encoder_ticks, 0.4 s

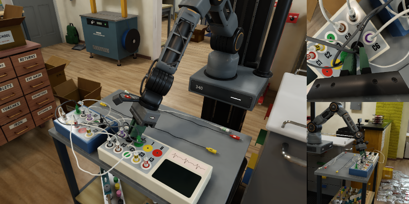R joints 5 42 100 -40 17 59, 608 -79 922, 40 -22 -89, -47 -89 1, 11. Torso joints 557. Base. Camera 1004 283 1372, -69 -50 -53, -59 81 1
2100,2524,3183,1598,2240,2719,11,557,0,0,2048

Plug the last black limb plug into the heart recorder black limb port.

2100,2505,3188,1602,2246,2714,7,558,0,0,2048
